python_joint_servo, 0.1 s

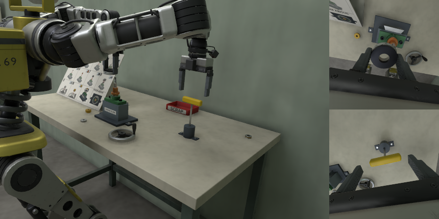R joints 120 56 -121 94 -73 84 -147, 465 -319 187, 0 0 -100, 0 -100 0, 104. L joints 110 24 -94 111 108 -87 86, 355 37 215, 0 0 -100, 0 -100 0, 55. Torso joints 364. Base. Camera -297 -838 388, 72 62 -30, 66 -74 6
right.servo_j([2.102, 0.969, -2.114, 1.635, -1.283, 1.463, -2.571])
right.gripper.move(0.104)
left.servo_j([1.913, 0.416, -1.641, 1.933, 1.886, -1.523, 1.499])
left.gripper.move(0.055)
torso.move(0.364)
base.move(0.000, 0.000, 0.000)

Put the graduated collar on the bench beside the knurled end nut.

right.servo_j([2.102, 0.970, -2.114, 1.635, -1.283, 1.463, -2.572])
left.servo_j([1.883, 0.584, -1.668, 2.076, 1.835, -1.513, 1.473])
left.gripper.move(0.044)
